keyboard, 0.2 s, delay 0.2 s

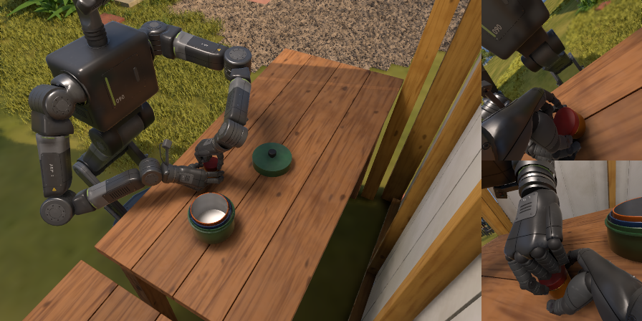R -132 918 808, 45 56 70, 84 0 -54, 74, tips 15 3 124, 24 91 126, 6 91 125, -10 41 64, -21 39 59. L -128 887 816, -1 100 0, 88 1 -47, 34, tips 11 -13 124, 17 -78 125, 6 -45 63, -10 -43 56, -22 -42 51. Base. Camera 1792, -2 73 68, 100 3 0

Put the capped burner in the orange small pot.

R> a8 r13 s15 k1 e1 x1 L> r5 x15 thumb 1 0 0
